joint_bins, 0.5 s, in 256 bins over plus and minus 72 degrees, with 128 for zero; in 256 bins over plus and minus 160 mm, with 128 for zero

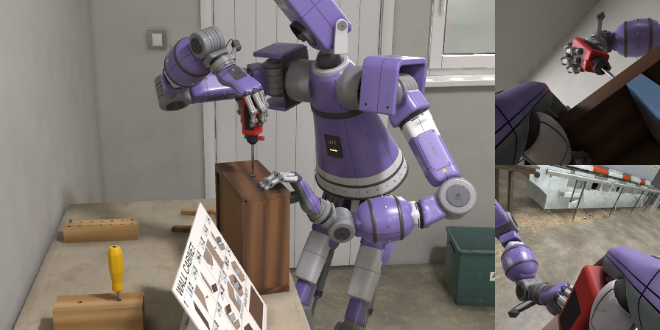R joints 105 38 -51 113 110 -84 5, 372 -21 410, -23 10 -97, 22 97 4, 33, tips -3 21 121, 22 65 124, 6 73 126, -14 68 122. L joints 29 44 -50 114 -133 -47 157, 430 51 253, 82 -58 1, 3 3 -100, 10, tips 15 -34 124, 22 -58 126, 3 -58 125, -13 -57 122. Torso joints 447. Base. Camera 1644 1007 791, -74 -61 -29, -64 77 -1

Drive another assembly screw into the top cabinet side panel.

127 128 128 128 128 128 128 49 128 128 128 128 128 128 128 128 128 128 128 128 128 128 128 128 128 128 128 0 128 128 128 128 128 128 128 128 128 128 128 128 128 128 128 128
